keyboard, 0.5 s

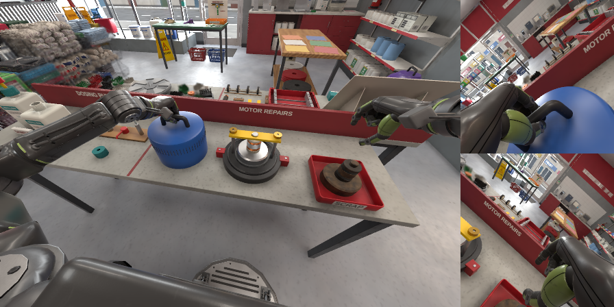R 342 259 317, -1 95 30, -3 -30 95, 29, tips 15 16 124, 15 77 125, 7 43 74, -10 40 66, -22 39 60. L -216 355 504, 8 94 33, -23 34 -91, 0, tips 16 -42 123, 21 -53 125, 4 -48 124, -13 -47 121, -28 -54 109. Base. Camera 522, 0 74 67, 100 0 0

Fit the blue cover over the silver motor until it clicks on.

L> r2
